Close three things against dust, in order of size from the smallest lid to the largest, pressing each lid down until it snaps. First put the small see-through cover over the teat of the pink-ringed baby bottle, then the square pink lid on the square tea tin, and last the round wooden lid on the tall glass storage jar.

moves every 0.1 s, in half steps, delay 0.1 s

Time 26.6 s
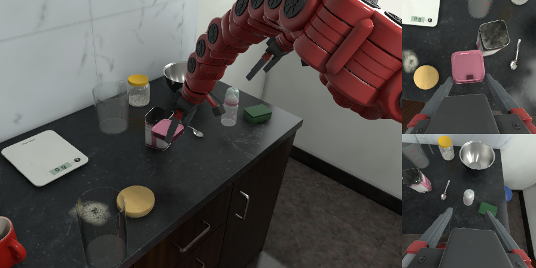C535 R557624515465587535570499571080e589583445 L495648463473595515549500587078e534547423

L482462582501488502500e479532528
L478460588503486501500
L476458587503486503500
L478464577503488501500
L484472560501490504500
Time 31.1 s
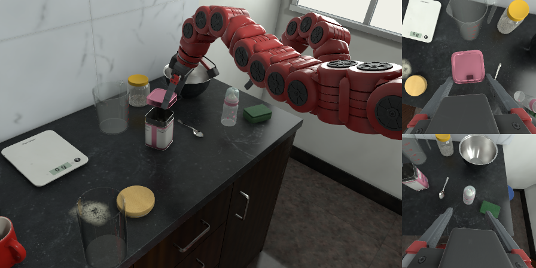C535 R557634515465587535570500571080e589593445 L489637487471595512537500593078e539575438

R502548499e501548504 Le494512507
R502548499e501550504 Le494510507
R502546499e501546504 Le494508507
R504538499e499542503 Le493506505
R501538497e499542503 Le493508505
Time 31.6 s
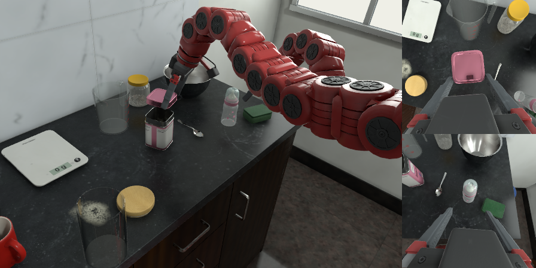C535 R557645515465587535570500571080e590603445 L489637487470595512537500593078e539579439

R501540497e499544503 Le493510505
R501542497e500546504 Le494510507
R502540499e500544504 L501500497e494508507
R502538499e500544504 Le494506507
R501538497e500542504 Le493504505
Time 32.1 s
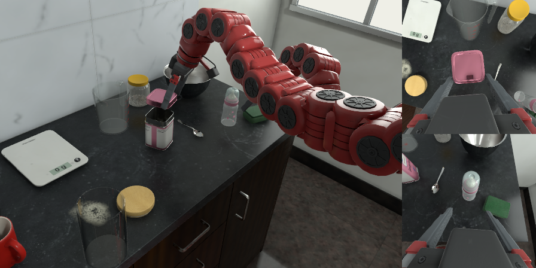C535 R557654515465587535570500571080e590612445 L489637487471595512537500593078e538582440

R501534497e499538503 Le493504505
R501528497e497534503 L501498497e493504505
R501522497e496530506 Le495502504
R502516499e498522505 Le495500504
R502510499e500514504 Le494496502
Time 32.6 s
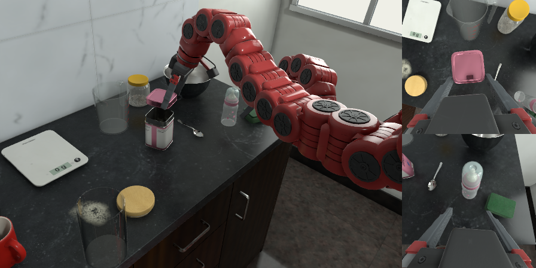C535 R557661515465587535570500571080e589619445 L489637487471595512537500593078e538584440

R501504497e499508503
R501500497e499504503
Re498500501
hold
hold
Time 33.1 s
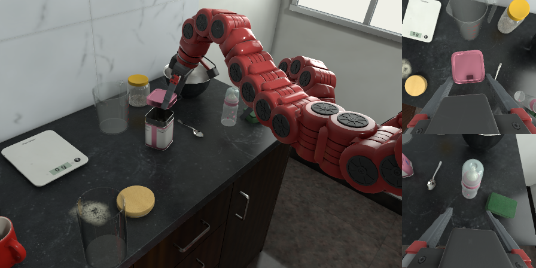C535 R557661515465587535570500571080e589620445 L489637487471595512537500593078e538584440

hold
L497502503
L495510508
L492524512
L491536510
L492546507
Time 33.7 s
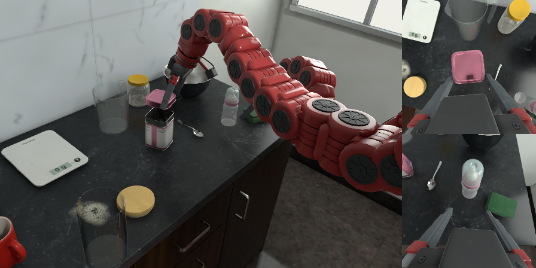C535 R557661515465587535570500571080e589620445 L488640489471595512537500593078e536582441

L499550503
L503542501
L504530499
L503516497
hold
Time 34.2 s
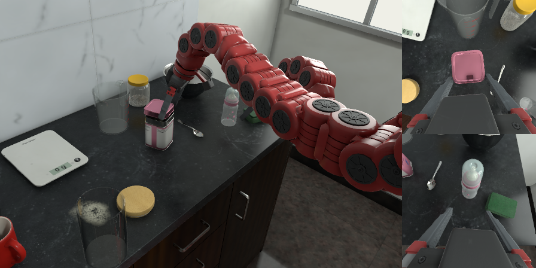C535 R557661515465587535570500571080e589620445 L487649490471595512537500593078e536588441

L501500497
hold
hold
hold
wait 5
L501496502
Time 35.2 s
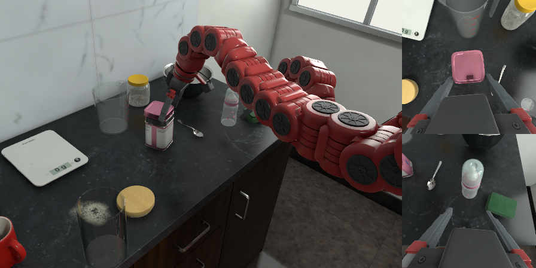C535 R557662515465587535570500571080e589620445 L487650490471595512537500593078e536588441

hold
hold
hold
hold
hold
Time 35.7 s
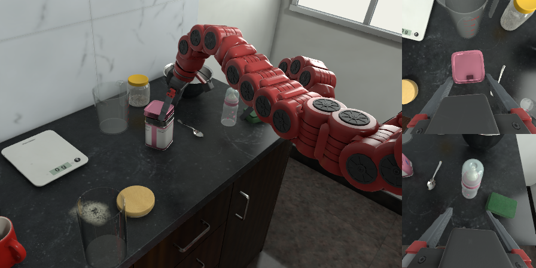C535 R557662515465587535570500571080e589620445 L487650490471595512537500593078e536587441

L503500497500502500500
hold
L502500495
L502498495
hold
hold
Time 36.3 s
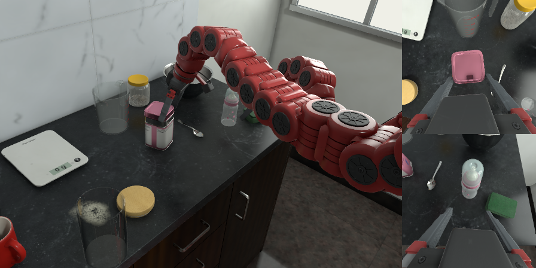C535 R557662515465587535570500571080e589620445 L487650490471595512538500592078e536589441

hold
L501498497
L501500497
L501504497
L501510497
L501514497501500502500
L501516497
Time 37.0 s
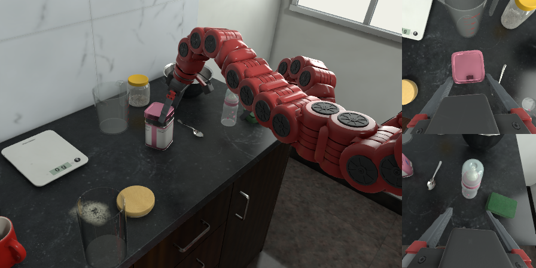C535 R557661515465587535570500571080e589620445 L487652490471595512538500592078e536590441

L502514499
L501512497
hold
hold
hold
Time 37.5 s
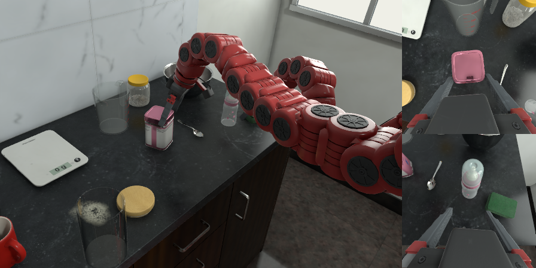C535 R557662515465587535570500571080e589620445 L487654490470595512538500592078e537592440

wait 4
L499500498500500500510
hold
L501500497
L507498497
L513496495
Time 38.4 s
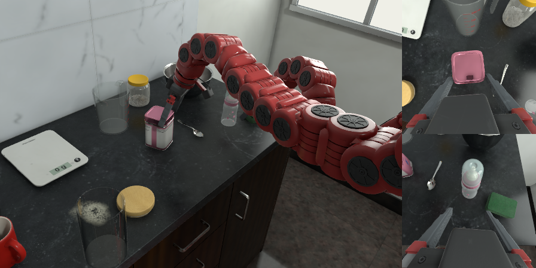C535 R557662515465587535570500571080e589620445 L487655490470595512538500592080e537593440

L521492492
L518480491
L512468493
L501464497500500500496
L490470502499500503500
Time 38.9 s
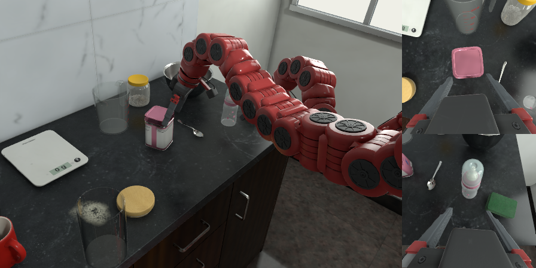C535 R557661515465587535570500571080e589620445 L490651488470595513538500592080e539595440

L477478507502500510478
L466484513507500519500
L461492515512500525475
L457498517514500531500
L463506514512500530486
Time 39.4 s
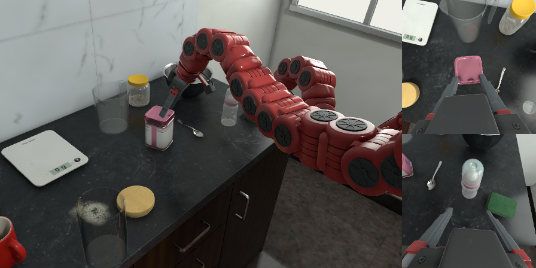C535 R557662515465587535570500571080e589620445 L484648491460590517538500592038e541597440

L474514510509500524500
L484512508506500517500
L493512503
L499510498
hold
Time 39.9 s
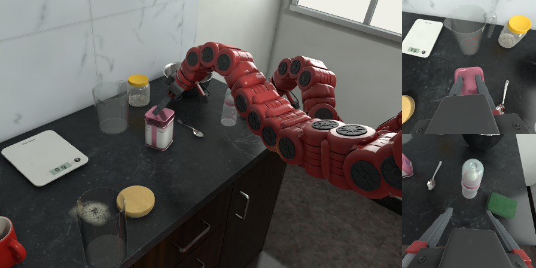C535 R557661515465587535570500571080e589620445 L479651493448583521538501592030e544605439

hold
L501506497
hold
L501510497
L499514498
L499516498
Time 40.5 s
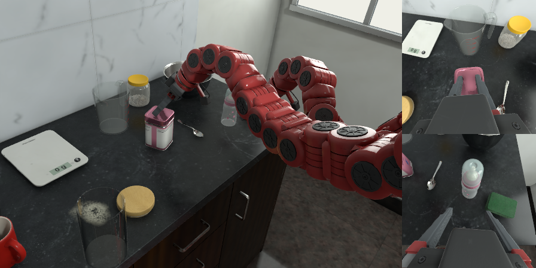C535 R557661515465587535570500571080e589620445 L479651493448582521538500592030e544605439

L499518498
hold
hold
L499508498
L501498497
L501482497
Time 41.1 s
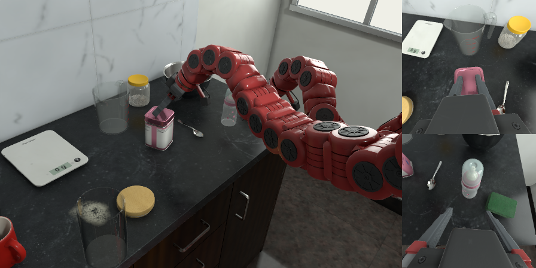C535 R557661515465587535570500571080e589620445 L479651493447582521538500592030e544605439

L501466497
L503458497
L505466496
L503482497
hold
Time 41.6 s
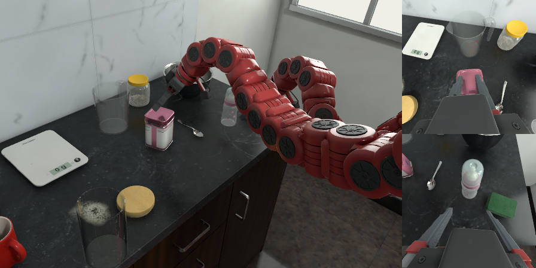C535 R557661515465587535570500571080e589620445 L480645493448583521538500592030e544601440

hold
hold
L502496499
hold
hold
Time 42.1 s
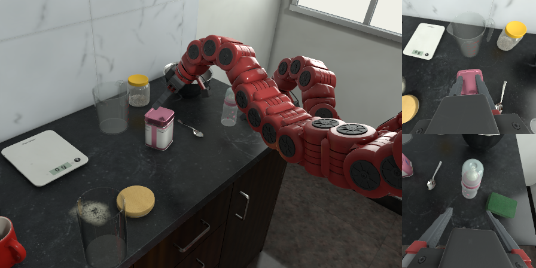C535 R557661515465587535570500571080e589620445 L479645493448583521538501592030e544601440

R501494497 L501494497
R501484497e501488504 L501484497e498486501
R501468497e501472504 L501470497e498470501
R501452497e501456504 L502452499e498452501
R501440497e500446504 L501438497e496442501
R501438497e498446505 L501436497e496440501
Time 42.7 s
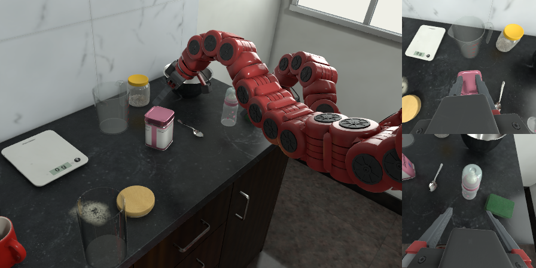C535 R557656515465587535570500571080e589613445 L480639493448583521538501592030e544595440

R499442498e498448505 L499442498e496444501
R500450500e500454504 L499450498e496448501
R502450499e501454504 L502452499e496450501
R502450499e501454504 L502450499e498450501
R501450497e501454504 L501450497e498452501
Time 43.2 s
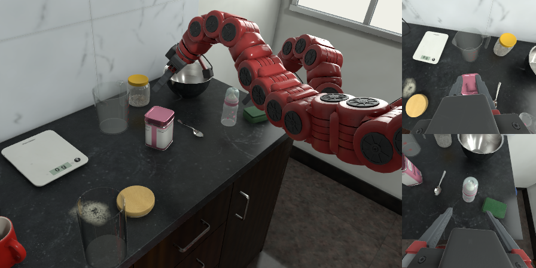C535 R557644515465587535570500571080e589602446 L479628493448583521538501592030e544583440

R501452497e501456504 L502452499e498452501
R501454497e501456504 L501454497e497452499
R501450497e501452502 L501450497e496448500
R501450497e501452502 L501450497e498450501
R501454497e501456504 L502454499e498452501
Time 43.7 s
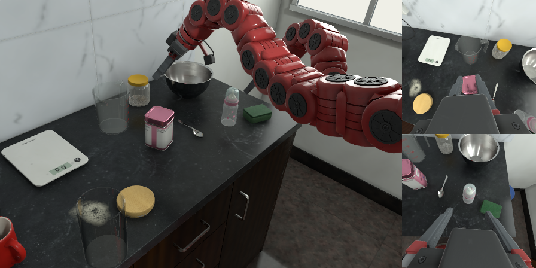C535 R557634515465587535570500571080e589592445 L479617493448583521538501592030e544573440

R501468497e504466500 L501468497e497462499
L502482499
hold
hold
L501496497
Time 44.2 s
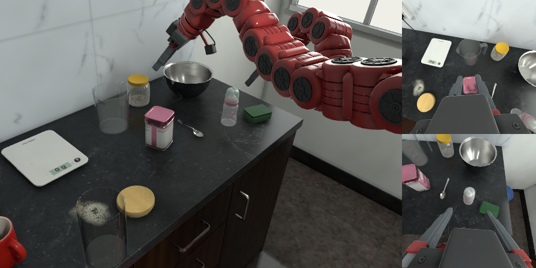C535 R557629514465587535570500571080e589588445 L479612493448583521538501593030e544569440

R502496499
hold
L500500494
L498508484500502500500
L496520467500504500503
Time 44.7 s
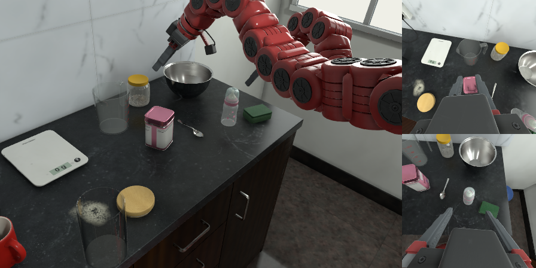C535 R557629515465587535570500571080e589588445 L479613492448583521538501592030e544570439

L492538441499508498500
L486552420499510498506
L484568403499512496500
L482572398498514494503
L483574395498514494500
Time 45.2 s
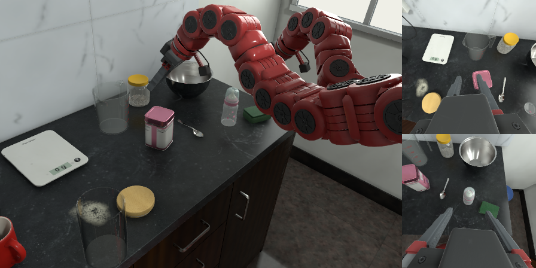C535 R557629515465587535570500571080e589588445 L477625476452584524545500589039e542586426

L483574395496514495500
L483576395497514497500
L483576395497514497500
L484576392498514494500
L483572395499514496500
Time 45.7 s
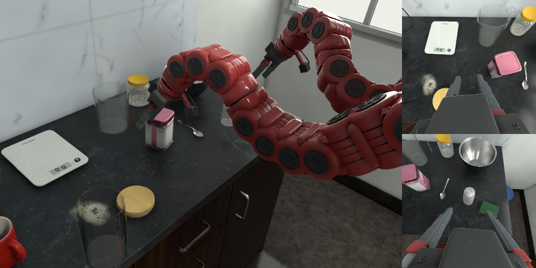C535 R557629515465587535570500571080e589588445 L473641453457586528555501584039e539601406

L485574394498514494500
L484574399499514496500
L485568401499514496500
L488564408497512497500
L491548426499510496500
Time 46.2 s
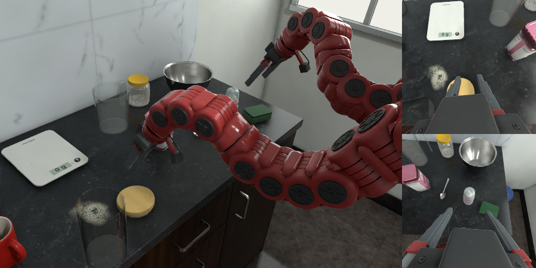C535 R557629515465587535570500571080e589588445 L469658431463588530563500577039e537611388

L494532451499508498500
L499516475
hold
hold
hold
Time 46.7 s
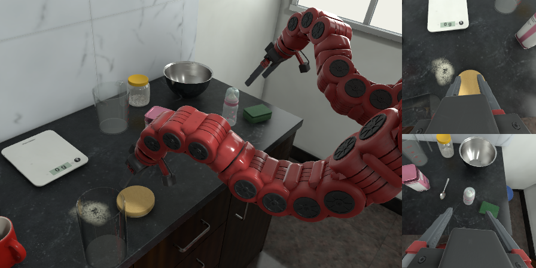C535 R557629515465587535570499571080e589588445 L468662425465588531566500575039e536614382

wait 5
L494506507
L485516517
L468532529
L459544537498500501500
L462552534
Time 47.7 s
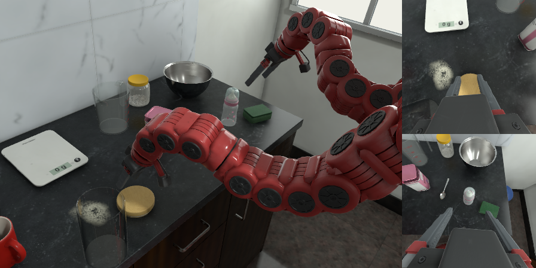C535 R557629514465587535570499571080e589588445 L463667429465588531566500575039e532612386

L477556524
L501542502
L526530479501498502500
L552518456
L565510445
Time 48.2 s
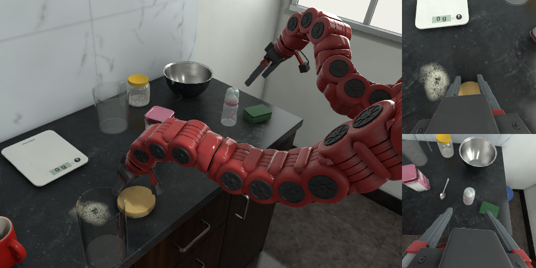C535 R557629515465587535570499571080e589588445 L464677429465588530565500576039e533616385

L568502442
L566498442
L557500452
L542496464
L523480481
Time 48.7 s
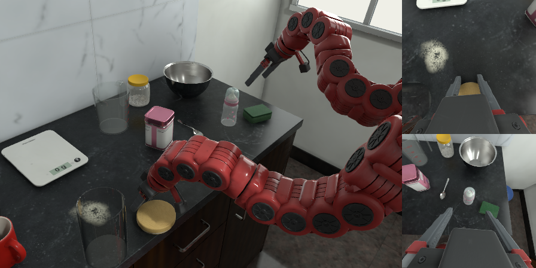C535 R557629514465587535570500571080e589588445 L477677418464588531565500576039e546623376

L511466489498502501500
L506454493497506508500
L509454490494510517503
L519466482490514525500
L523478476490518534500
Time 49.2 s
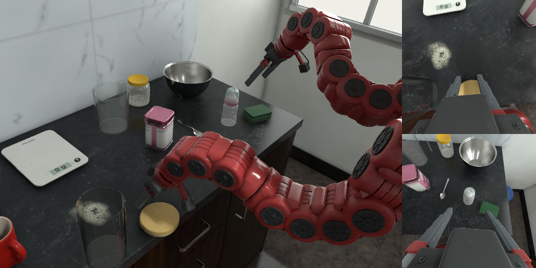C535 R556629515465587535570500571080e589588445 L479669415458586530568508572042e551623373

L529490474488520537500
L529492474487522539500
L529494474487522539500
L529492474486524542500
L530494473488522541500
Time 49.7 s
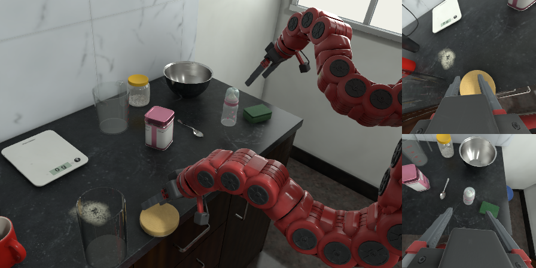C535 R557629515465587535570500571080e589588445 L485668409440575530573535559042e566629361

L531490475489522543500
L530492473488522541500
L531490475488524541500
L531492475488524541500
L533492474488522541500
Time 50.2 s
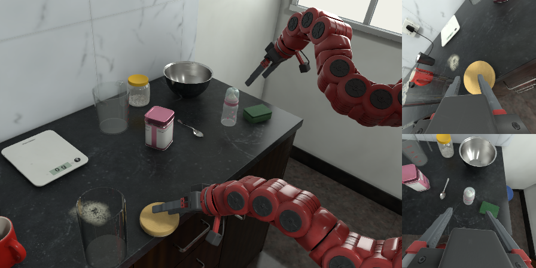C535 R557629515465587535570500571080e589588445 L492666404426557535567561542042e580631347

L533490474487522544500
L534492476487522544500
L532496477488524541500
L528502478488524541503
L523510482488524541500
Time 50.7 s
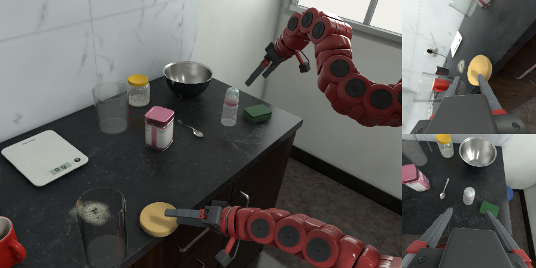C535 R557629515465587535570500571080e589588445 L498665399418537543551582525042e593634338

L518520486488522541500
L515528490488522541500
L513530490488522541500
L512530493488524541500
L512532491487524539500
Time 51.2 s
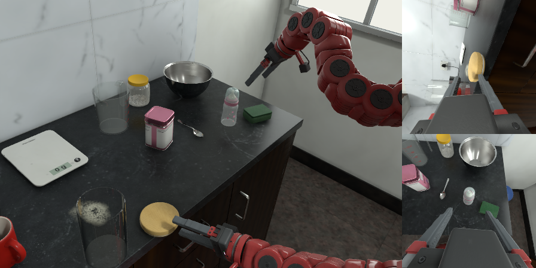C535 R557629515465587535570500571080e589588445 L501671396417516554526596511045e601641342

L512532491487524537500
L512530491488522535500
L510524492490518530500
L506514493493512522500
hold
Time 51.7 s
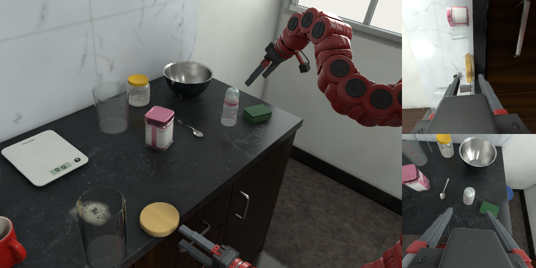C535 R557629515465587535570499571080e589588445 L503678395423501564502600501045e595646343

L502498499498504505500
L502500499
hold
hold
hold
hold
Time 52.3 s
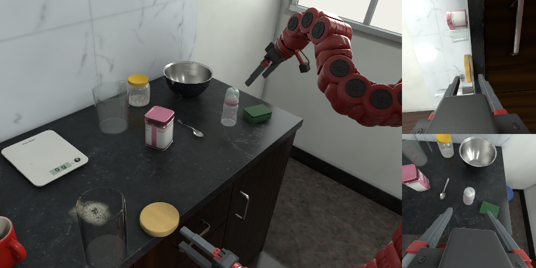C535 R557629515465587535570499571080e589588445 L503678395425500566500600500045e593646343

L495500504
L489500511
L476500522
L468500529
L467500530
L470498527
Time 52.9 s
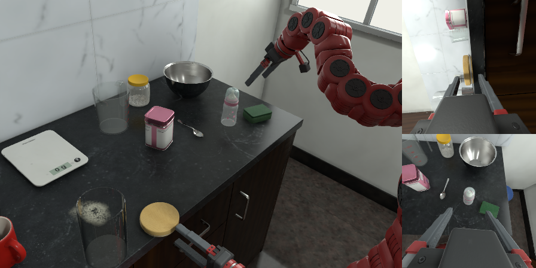C535 R557629515465587535570499571080e589588445 L499679399425500566500600500045e588647346

L479498519
L489498511
hold
hold
L502498499502500499500
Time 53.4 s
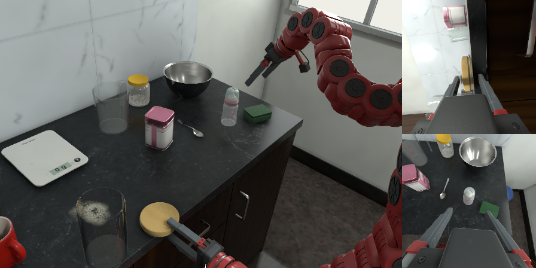C535 R557629515465587535570499571080e589588445 L495679402424500566500600500045e585647348

L502498499502500499460
L502498499500500500460
L502498499500500500460
hold
L502498499500500500471
